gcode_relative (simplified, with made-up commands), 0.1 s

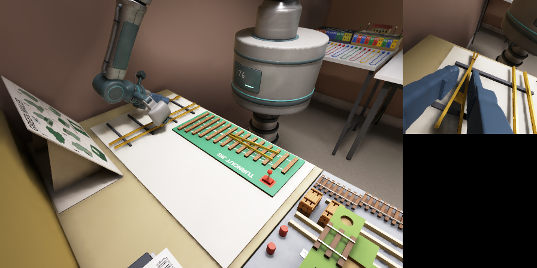R 443 -156 709, -80 -25 -55, -30 95 0, 20. Base. Camera 744 575 1126, -43 -67 -60, -83 56 -2

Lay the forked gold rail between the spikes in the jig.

G91 G1 X0.0 Y-0.2 Z-0.5 A-0.2 B0.1 C0.0 S11.6
